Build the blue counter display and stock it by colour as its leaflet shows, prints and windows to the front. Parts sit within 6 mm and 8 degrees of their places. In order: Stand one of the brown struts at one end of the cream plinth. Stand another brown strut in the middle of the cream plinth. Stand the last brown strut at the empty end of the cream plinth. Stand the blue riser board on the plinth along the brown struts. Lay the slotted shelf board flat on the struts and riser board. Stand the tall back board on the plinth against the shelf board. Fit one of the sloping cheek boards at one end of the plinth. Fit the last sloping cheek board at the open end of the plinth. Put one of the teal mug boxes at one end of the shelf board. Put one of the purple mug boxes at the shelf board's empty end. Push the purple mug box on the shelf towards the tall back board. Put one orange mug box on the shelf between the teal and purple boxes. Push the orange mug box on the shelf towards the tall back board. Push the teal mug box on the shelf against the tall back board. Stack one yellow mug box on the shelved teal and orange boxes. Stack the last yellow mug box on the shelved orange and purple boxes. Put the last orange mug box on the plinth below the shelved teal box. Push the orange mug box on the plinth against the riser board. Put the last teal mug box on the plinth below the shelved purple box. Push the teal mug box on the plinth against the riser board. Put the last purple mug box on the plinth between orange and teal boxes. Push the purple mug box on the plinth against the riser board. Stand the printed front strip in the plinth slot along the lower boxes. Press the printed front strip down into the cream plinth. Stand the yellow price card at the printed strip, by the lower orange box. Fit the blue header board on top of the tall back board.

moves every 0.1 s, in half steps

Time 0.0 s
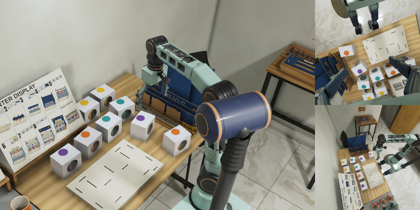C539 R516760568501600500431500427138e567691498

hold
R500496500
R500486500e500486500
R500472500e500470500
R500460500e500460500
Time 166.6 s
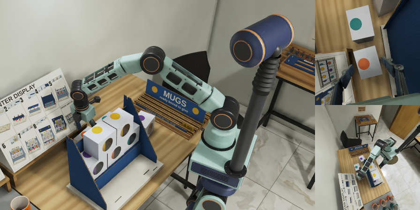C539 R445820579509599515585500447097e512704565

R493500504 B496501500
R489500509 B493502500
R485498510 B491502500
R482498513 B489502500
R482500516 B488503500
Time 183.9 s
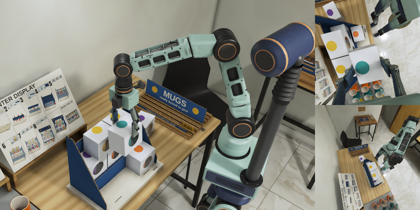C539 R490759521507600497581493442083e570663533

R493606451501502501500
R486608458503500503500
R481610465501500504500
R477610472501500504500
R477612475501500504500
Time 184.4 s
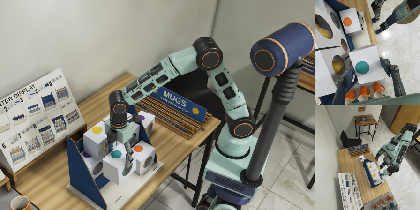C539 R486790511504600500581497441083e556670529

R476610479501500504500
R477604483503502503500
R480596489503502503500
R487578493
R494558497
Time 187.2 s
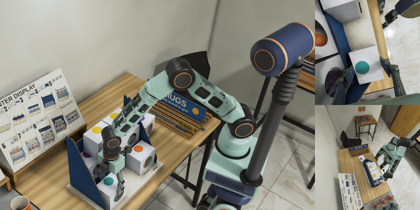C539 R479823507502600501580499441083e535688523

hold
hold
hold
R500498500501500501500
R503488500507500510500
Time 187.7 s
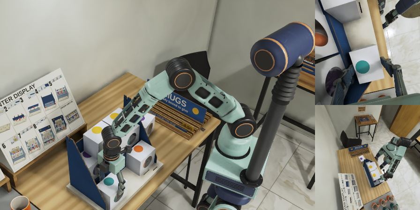C539 R479823507500600502580501440091e535688523

R504478499514500520500
R507474496519498524500
R506478497519498524493
R496486501511500514500
R490494507504500504483
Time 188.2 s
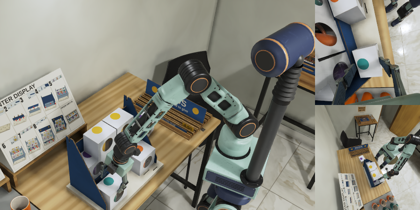C539 R480817506483597515579523443083e545681510

R486500511
R489500509
R492500506
R493500504
hold
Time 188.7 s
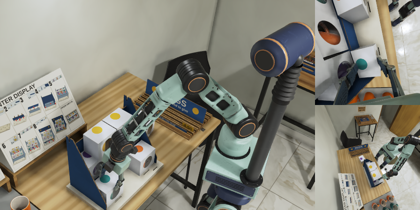C539 R477817508483597515579522443072e544682511

R499500501
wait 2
R511482491
R524464487
R541452498
R554452522500498497525
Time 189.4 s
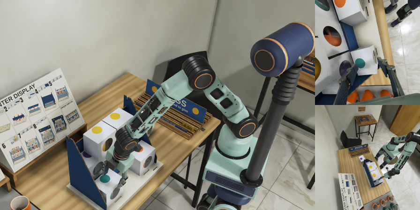C539 R482811507483597515579523443072e550677512

R564456555499498496500
R570462580497498494500
R571468593499498493500
R572470598499498493500
R570472597499496493500
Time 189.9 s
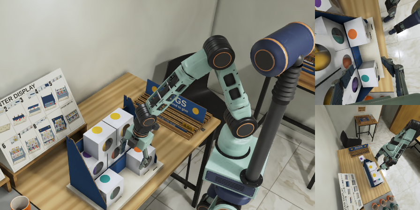C539 R501801528486598512581518444097e566664526

R572474598499496493500
R570476600497498494500
R569476601499498496500
R567478603499496496500
R562484606500496494500
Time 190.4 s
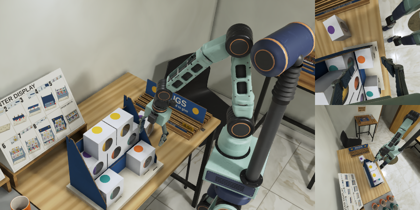C539 R521794555490599509584513447097e584658536

R542496611500496494500
R521510616497494494500
R492526613496494493500
R470538611497494494500
R457546609497492494500e409544567
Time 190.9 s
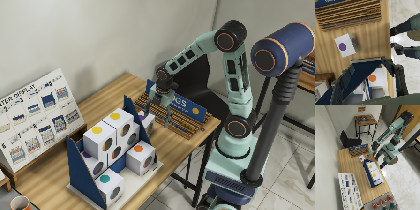C539 R524798585494600504587507451097e574662549

R454548604497492494500
R453550599497492494500
R456554594499494496500
R464560574500496497500
R476560547500496500500
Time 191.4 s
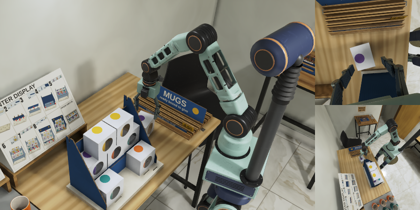C539 R512812611500600500590500456097e555679568

R487548521
R494532506
R496516499
R499506499
R500500500500500500500
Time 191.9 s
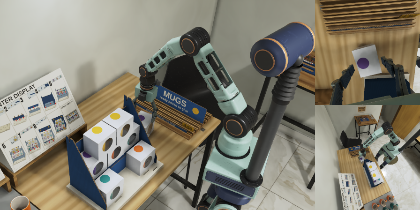C539 R511820614500600500590500457097e551684573

hold
hold
hold
R500520500
R500538500
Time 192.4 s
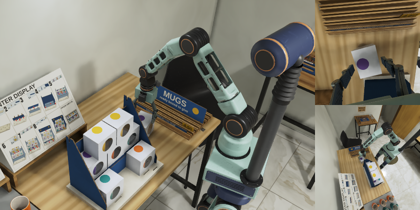C539 R511823614500600500590500457097e551685573

R499542501
R499534501
R500518500
R500506500
hold
R500500500500500500484
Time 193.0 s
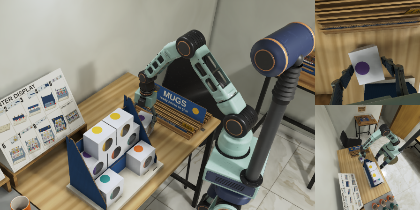C539 R511829614500600500590500457097e548689576

hold
hold
hold
hold
hold
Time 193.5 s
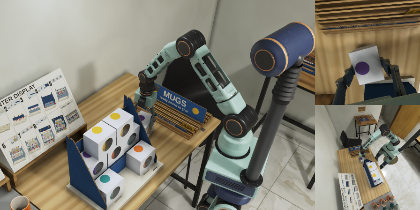C539 R511829614500600500590500457083e548689576

R500476497501500499497
R503448494
R517424477500500497500
R536414457500502494500
R548416440500502492500
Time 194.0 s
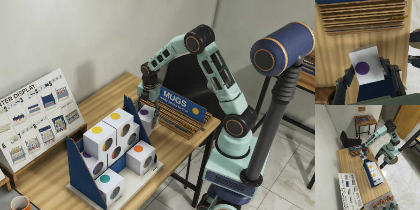C539 R516812608503600501590498456083e554679568

R556424429500504489500e545440426
R559430426501504487500
R559430423500504489500
R557430419500504489500
R549434416500504489500
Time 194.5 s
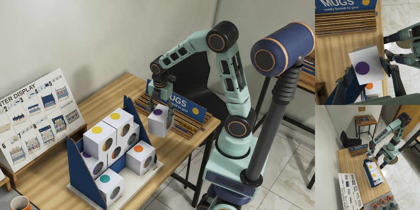C539 R531793587512599501588490453083e571664549

R529442408500506492500
R506452402500506494500
R474468398499506499500
R447484397499508504500
R430494400499508507500
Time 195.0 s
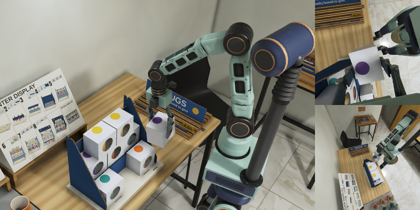C539 R526784560513599502584490447083e582659538

R426498404499508507500
R423502410497506509500
R420506413499506510500
R416512417499506510500
R417518424499506510500
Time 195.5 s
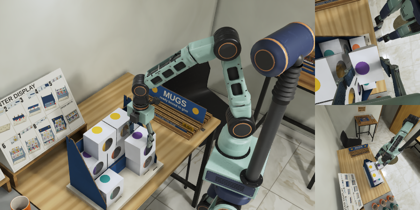C539 R505786537505600501581497442083e572662534

R433532443499504510500
R453544462499502507500
R477540483
R493528496
R500514500
